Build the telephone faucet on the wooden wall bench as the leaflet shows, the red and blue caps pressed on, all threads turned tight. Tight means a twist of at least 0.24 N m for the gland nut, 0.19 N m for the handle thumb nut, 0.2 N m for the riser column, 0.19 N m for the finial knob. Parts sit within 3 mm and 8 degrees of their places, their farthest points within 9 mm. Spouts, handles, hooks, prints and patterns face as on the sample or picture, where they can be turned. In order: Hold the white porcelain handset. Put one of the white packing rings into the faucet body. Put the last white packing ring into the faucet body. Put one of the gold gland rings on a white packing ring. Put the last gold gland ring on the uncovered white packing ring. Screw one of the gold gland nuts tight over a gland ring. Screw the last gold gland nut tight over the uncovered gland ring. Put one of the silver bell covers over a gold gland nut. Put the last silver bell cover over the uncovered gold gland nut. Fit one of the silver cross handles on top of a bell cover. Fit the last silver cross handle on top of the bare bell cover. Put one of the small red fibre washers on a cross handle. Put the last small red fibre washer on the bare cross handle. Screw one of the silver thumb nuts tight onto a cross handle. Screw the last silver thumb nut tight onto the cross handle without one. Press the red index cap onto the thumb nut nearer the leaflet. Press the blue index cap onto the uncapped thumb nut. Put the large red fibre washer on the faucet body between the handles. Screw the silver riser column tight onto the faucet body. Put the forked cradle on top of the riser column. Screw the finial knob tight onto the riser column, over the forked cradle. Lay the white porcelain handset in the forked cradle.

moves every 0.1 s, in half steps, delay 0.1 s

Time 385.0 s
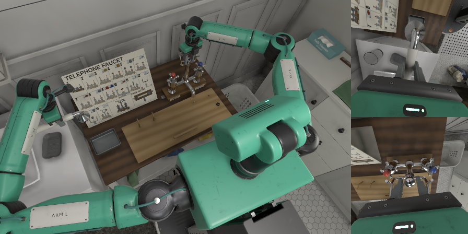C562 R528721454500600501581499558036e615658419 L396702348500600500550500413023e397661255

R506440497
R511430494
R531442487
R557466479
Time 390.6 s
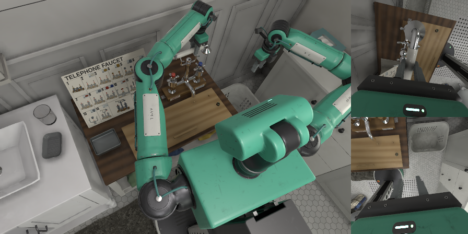C562 R607698427499600500581500558036e688657382 L534700450500600500550500413023e485651370

L496516496
L497502494
hold
hold
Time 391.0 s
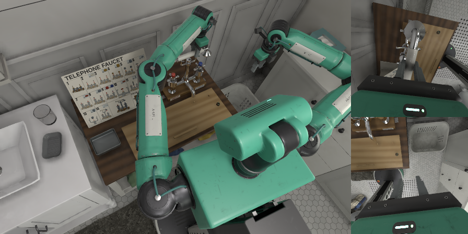C562 R606698427500600500581500558036e688657382 L534705451500600500550500413023e486654370

hold
hold
L497496494
L493496493
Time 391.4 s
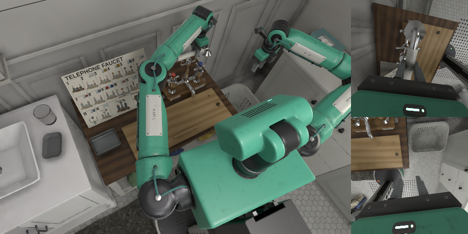C562 R607698427499600500581500558036e688657382 L535705451500600500550500413023e487654370

L493496493
hold
hold
hold
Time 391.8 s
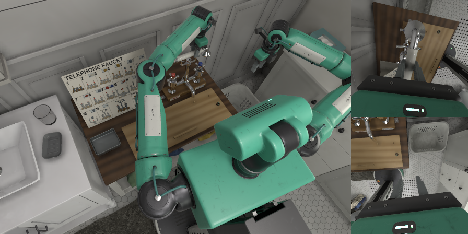C562 R606698427499600500581500558036e688657382 L534705451500600500550500413023e485654370

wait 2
L496498502
L492502509500502500500
L489516515500506500500
L488526516500508500500
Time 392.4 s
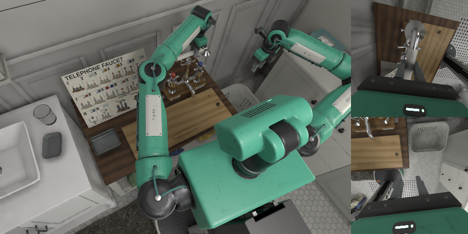C562 R606698426500600500581500558036e688657382 L533706452500600500549500413023e487654370

L491530510
L494528500
L496518496
L497510494
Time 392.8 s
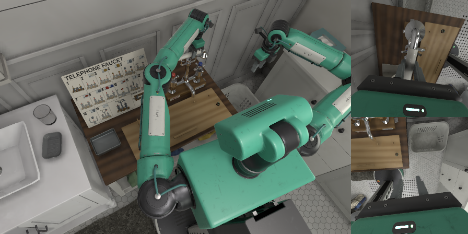C562 R606698427499600500581500558036e688657382 L532713455500600499546500411023e490659371

hold
L498500496
hold
hold
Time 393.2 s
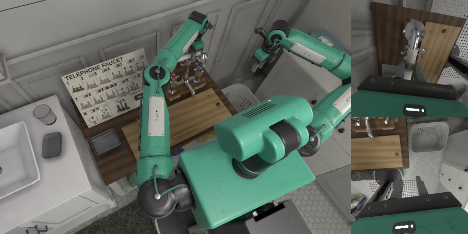C562 R606698426499600500581500558036e688657382 L531714455500600500546500411023e490659371

L498502496500500500519
hold
L498500496
hold
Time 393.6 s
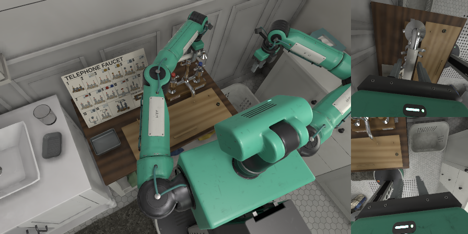C562 R606698427500600500581500558036e688657382 L531715455500600500546500411042e490660371

L500490494
L498480493
L497468494
L498454496
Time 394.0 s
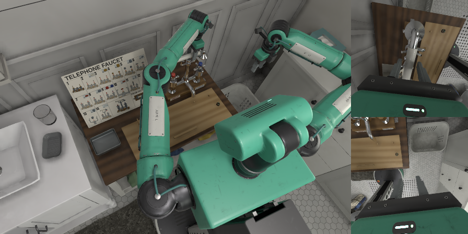C562 R606698427499600500581500558036e688657382 L532712455500600500546500411042e490659371

L497448486
L493448469
L485458448
L479472423
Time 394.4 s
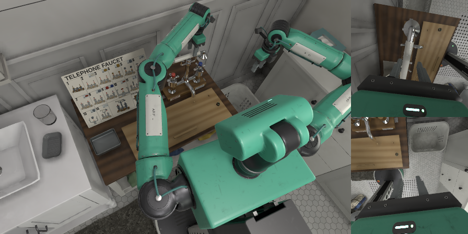C562 R607698427499600500581500558036e688657382 L531702451500600500546500411042e486653370

L474484408
L473488402e405482470
L476490405
L478490409
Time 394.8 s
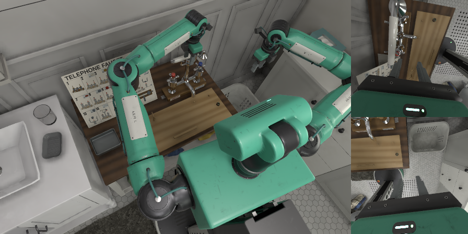C562 R606698426500600500581500558036e688657382 L525698432500600501546501411042e463648364

L481492423
L487494447
L493498469
L497498486
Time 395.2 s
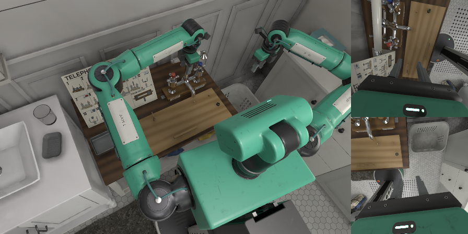C562 R606698426499600500581500558036e688657382 L522697418500600500546501411042e450646358

hold
hold
hold
hold
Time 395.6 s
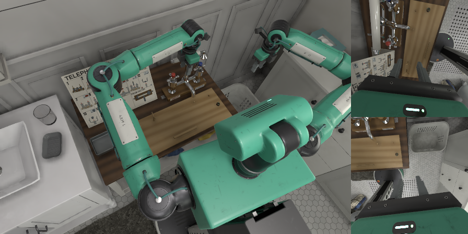C562 R606698427499600500581500558036e688657382 L522697417500600500546500411042e449646358

hold
hold
hold
hold
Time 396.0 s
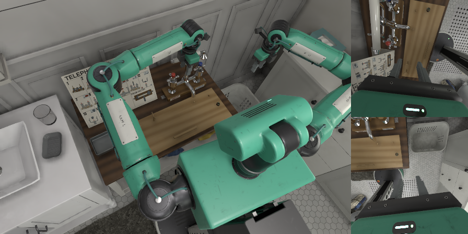C562 R606698427500600500581500558036e688657382 L522697417500600500546500411042e449646358

hold
hold
hold
hold
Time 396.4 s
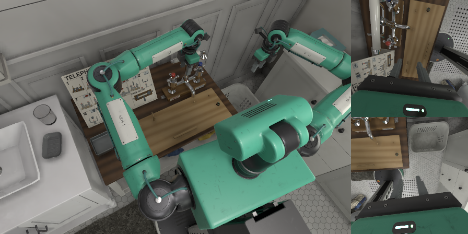C562 R606698427500600500581500558036e688657382 L522697417500600500546500411042e449646358

done
